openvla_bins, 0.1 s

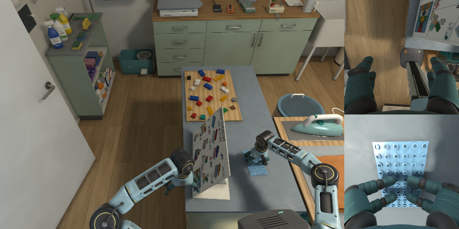R 470 267 1300, 3 67 75, -100 8 -4, 17, tips 19 -17 109, 19 17 109, -19 17 109, -19 -16 109. L 41 306 955, 3 67 75, 100 -8 3, 112, tips 19 66 131, 19 -66 131, -19 -66 131, -19 66 131. Base. Camera 2037, -3 -66 -75

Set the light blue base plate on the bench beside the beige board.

128 130 130 128 128 128 40 128 128 128 128 128 128 128 128 128 128 128 128 128 128 128 128 128 128 255 128 128 128 128 128 128 128 128 128 128 128 128 128 128 128
